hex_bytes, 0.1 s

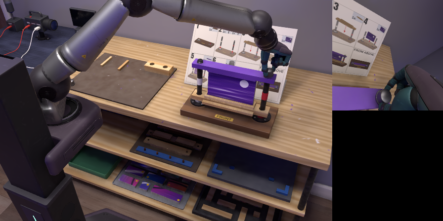R 324 610 951, 0 100 0, 81 0 59, 14, tips 14 26 125, 16 65 125, 7 45 69, -10 42 62, -22 41 55. Base. Camera 847, -3 63 78, 100 4 0

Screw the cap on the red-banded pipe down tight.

800800800800800800CB17F27EA806809812800800800800800800800800800800800800800
